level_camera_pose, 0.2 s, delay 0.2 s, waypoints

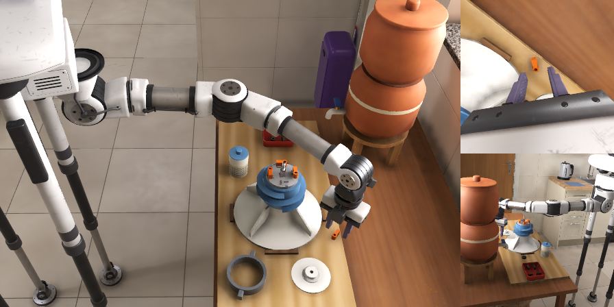R 292 1011 711, -1 100 0, 78 1 -62, 40. Camera 1078, 0 72 70, 100 -1 0
R573753428499600500578501438040

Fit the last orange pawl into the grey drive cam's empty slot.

R573756428499600500578501437028
